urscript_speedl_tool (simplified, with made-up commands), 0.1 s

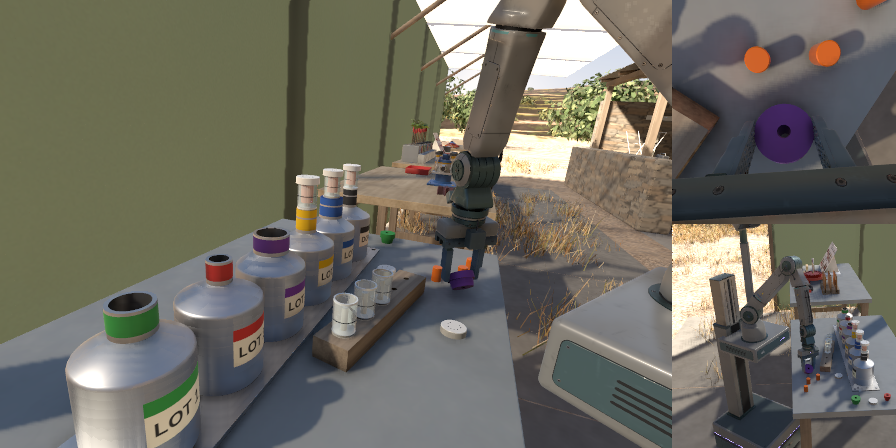R 281 292 702, 5 99 9, 98 -7 17, 54. Base. Camera 338, 2 27 96, 100 -6 0

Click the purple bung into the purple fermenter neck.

speedl(in_tool([0.004, 0.013, 0.002, -0.08, 0.68, 0.25]), a=5)
rq_move(155)
set_base([0.000, 0.000, 0.00])
